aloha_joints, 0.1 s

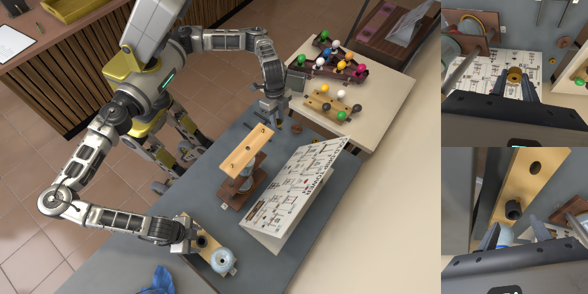R joints 80 87 -92 105 90 -53 -8, 436 -414 827, 38 18 -91, -42 91 0, 63. L joints 91 25 -71 88 78 -93 38, 532 68 993, 31 -14 -94, 40 92 0, 30. Torso joints 330. Base. Camera 586 -487 1729, -23 43 -87, 90 44 -2
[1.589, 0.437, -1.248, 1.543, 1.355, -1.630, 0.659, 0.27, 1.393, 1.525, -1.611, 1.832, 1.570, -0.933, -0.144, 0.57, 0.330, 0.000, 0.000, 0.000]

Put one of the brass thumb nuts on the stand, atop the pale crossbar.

[1.679, 0.359, -1.202, 1.468, 1.410, -1.712, 0.646, 0.00, 1.401, 1.525, -1.625, 1.831, 1.570, -0.927, -0.145, 0.57, 0.332, 0.000, 0.000, 0.000]
